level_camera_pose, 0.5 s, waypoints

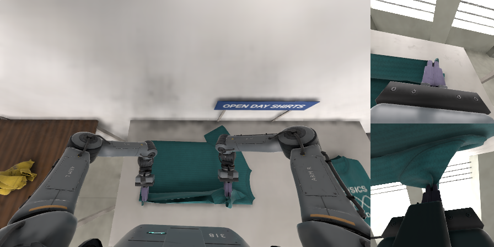R 225 765 -100, -1 35 -94, 100 0 -1, 4. L -224 814 -126, -1 34 -94, -100 0 1, 3. Base. Head 2 69. Camera 1678, 0 93 36, 100 0 0
R556691225499535406600500499004 L444704218499534406400500501003 B500500500 E500500

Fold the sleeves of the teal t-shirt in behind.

R557677215500534406600500500006 L443696214499534406400500501000
